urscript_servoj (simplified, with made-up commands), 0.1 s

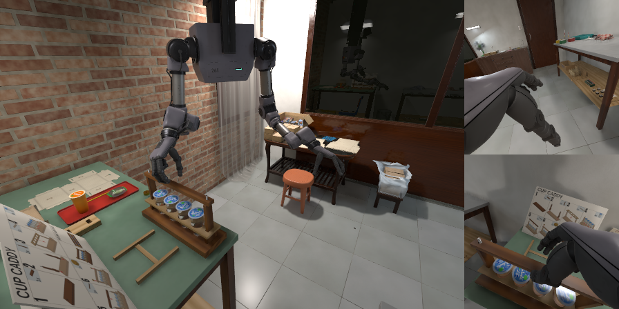R joints -5 7 116 -16 -73 66, 466 -350 1022, 34 19 -92, 55 -83 3, 43, tips 15 17 124, 23 75 125, 5 75 125, -12 41 60, -27 38 55. L joints -14 10 88 -22 -22 69, 458 353 874, 44 -22 -87, -75 -62 -23, 96, tips 15 12 123, 26 -105 124, 5 -106 125, -16 -106 122, -40 -102 103. Torso joints 609. Base. Camera 1137 -369 1380, -86 31 -40, 35 94 -3
right: servoj([-0.0955, 0.1168, 2.0322, -0.2856, -1.2783, 1.1526])
right: rq_move(141)
right: set_thumb([0.015, 0.017, 0.124])
right: set_index([0.023, 0.075, 0.125])
right: set_middle([0.005, 0.075, 0.125])
right: set_ring([-0.012, 0.041, 0.060])
right: set_little([-0.027, 0.038, 0.055])
left: servoj([-0.2434, 0.1719, 1.5380, -0.3807, -0.3794, 1.2103])
left: rq_move(0)
left: set_thumb([0.015, 0.012, 0.123])
left: set_index([0.026, -0.105, 0.124])
left: set_middle([0.005, -0.106, 0.125])
left: set_ring([-0.016, -0.106, 0.122])
left: set_little([-0.040, -0.102, 0.103])
set_torso([0.609])
set_base([0.000, 0.000, 0.0000])

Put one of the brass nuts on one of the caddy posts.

right: servoj([-0.0926, 0.1180, 2.0384, -0.2823, -1.2883, 1.1502])
right: rq_move(119)
right: set_thumb([0.015, 0.013, 0.124])
right: set_index([0.024, 0.080, 0.125])
right: set_middle([0.005, 0.080, 0.125])
right: set_ring([-0.012, 0.040, 0.065])
right: set_little([-0.027, 0.038, 0.058])
